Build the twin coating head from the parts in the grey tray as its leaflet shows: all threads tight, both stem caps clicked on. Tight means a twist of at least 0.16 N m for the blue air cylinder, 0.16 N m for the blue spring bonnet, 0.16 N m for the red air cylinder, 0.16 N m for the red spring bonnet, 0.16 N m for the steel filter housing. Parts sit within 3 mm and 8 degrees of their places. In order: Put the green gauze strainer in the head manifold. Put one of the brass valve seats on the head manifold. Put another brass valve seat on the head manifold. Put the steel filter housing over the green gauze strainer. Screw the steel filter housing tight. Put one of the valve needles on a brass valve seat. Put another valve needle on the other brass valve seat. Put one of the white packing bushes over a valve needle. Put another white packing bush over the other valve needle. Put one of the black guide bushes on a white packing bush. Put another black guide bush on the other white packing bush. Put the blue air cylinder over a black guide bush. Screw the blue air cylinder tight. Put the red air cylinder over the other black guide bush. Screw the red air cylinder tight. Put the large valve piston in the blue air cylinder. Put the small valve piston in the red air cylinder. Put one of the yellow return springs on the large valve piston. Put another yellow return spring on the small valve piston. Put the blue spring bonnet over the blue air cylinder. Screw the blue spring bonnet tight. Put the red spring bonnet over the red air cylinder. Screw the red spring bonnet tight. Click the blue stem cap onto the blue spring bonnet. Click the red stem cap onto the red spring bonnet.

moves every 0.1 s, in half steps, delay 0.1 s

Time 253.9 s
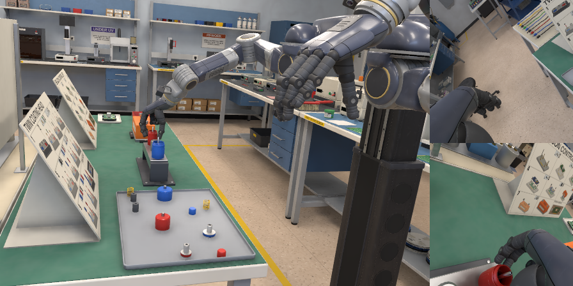C515 R454584583501600500408501539040t515519624i523574626m506574625r490540566l478540559e535505616 L538521388500600500597500526096t515512623i521394624m504394625r487393622l472396602e622518378

R501498504498434502500
R498498502498446500500
R498498502498452500500
R500498502500452500500
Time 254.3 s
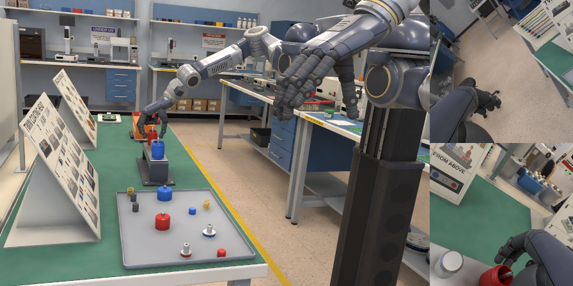C515 R454584583501600500400501491040t515519624i523574626m506574625r490540566l479539560e542498618 L538521388500600500597500526096t515512623i521394624m504394625r487393622l472396602e622518378

R500498502500448502500
R500498502500446502500e523596516
R502498500500446500500e517610507
R502498500500438500500e497608492
